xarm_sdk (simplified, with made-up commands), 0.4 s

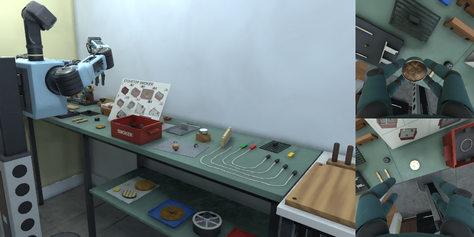R 440 148 275, 0 0 -100, -26 -97 0, 74, tips 19 -45 131, 19 45 131, -19 45 131, -19 -45 131. L 488 449 136, 0 0 -100, 50 -87 0, 34, tips 19 25 131, 19 -26 131, -19 -25 131, -19 24 131. Base. Camera -471 -1291 502, 72 64 -26, 67 -75 1
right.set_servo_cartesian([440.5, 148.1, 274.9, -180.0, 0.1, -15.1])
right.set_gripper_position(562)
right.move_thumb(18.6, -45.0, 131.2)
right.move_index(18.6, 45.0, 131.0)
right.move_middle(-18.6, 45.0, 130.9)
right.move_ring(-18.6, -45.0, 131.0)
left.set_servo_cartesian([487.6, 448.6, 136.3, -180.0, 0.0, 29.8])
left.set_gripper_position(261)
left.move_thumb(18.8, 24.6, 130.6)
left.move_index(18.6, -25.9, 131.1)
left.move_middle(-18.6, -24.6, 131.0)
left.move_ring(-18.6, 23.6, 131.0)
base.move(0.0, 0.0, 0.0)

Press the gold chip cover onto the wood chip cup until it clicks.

right.set_servo_cartesian([440.3, 147.2, 192.3, -179.9, 0.1, -15.0])
right.set_gripper_position(566)
right.move_thumb(18.6, -45.2, 131.2)
right.move_index(18.6, 45.4, 130.8)
right.move_middle(-18.6, 45.4, 130.8)
right.move_ring(-18.6, -45.5, 130.8)
left.set_servo_cartesian([487.8, 448.7, 136.3, -180.0, 0.0, 29.8])
left.set_gripper_position(149)
left.move_thumb(17.9, 9.5, 126.5)
left.move_index(19.6, 0.0, 122.1)
left.move_middle(-17.6, -0.6, 122.0)
left.move_ring(-17.6, -0.4, 121.0)
